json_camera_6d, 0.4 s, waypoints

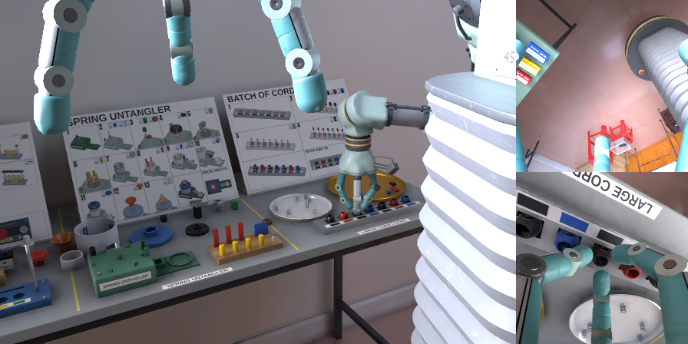R 242 83 1229, 5 94 34, -94 16 -30, 22, tips 0 -19 146, 17 10 147, -17 9 147. L -47 -54 317, 5 94 34, -15 -33 93, 142, tips 0 82 147, 71 -41 147, -71 -41 147. Base. Camera 553, -5 -94 -34
{"right": {"position": [0.242, 0.083, 1.229], "rotation": [0.338, 0.307, -0.890, -0.940, 0.159, -0.302], "gripper": 0.022, "thumb": [0.000, -0.019, 0.146], "index": [0.017, 0.010, 0.147], "middle": [-0.017, 0.009, 0.147]}, "left": {"position": [-0.047, -0.054, 0.317], "rotation": [-0.988, 0.098, -0.120, -0.146, -0.334, 0.931], "gripper": 0.142, "thumb": [0.000, 0.082, 0.147], "index": [0.071, -0.041, 0.147], "middle": [-0.071, -0.041, 0.147]}, "base": [0.000, 0.000, 0.000]}

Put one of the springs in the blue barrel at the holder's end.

{"right": {"position": [0.198, 0.051, 1.237], "rotation": [0.396, 0.297, -0.869, -0.917, 0.180, -0.357], "gripper": 0.024, "thumb": [0.000, -0.020, 0.147], "index": [0.018, 0.010, 0.147], "middle": [-0.018, 0.010, 0.147]}, "left": {"position": [-0.046, -0.054, 0.317], "rotation": [-0.988, 0.098, -0.120, -0.146, -0.335, 0.931], "gripper": 0.142, "thumb": [0.000, 0.082, 0.147], "index": [0.071, -0.041, 0.147], "middle": [-0.071, -0.041, 0.147]}, "base": [0.000, 0.000, 0.001]}
